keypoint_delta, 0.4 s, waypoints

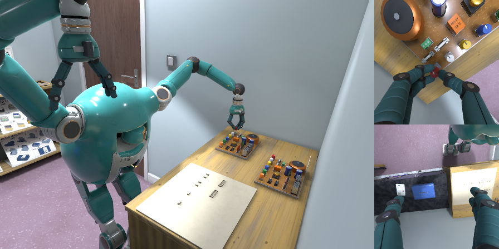R -241 176 542, 0 100 0, 61 0 79, 126, tips 0 -75 146, 12 74 147, -12 74 147. L 325 555 1276, 7 100 1, -98 7 -20, 5, tips 0 10 145, 12 -13 147, -12 -10 146. Base. Camera 624, 2 40 92, 100 -5 0

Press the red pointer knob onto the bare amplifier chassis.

L503500498498499500487500504t500484492i500515494m500512495
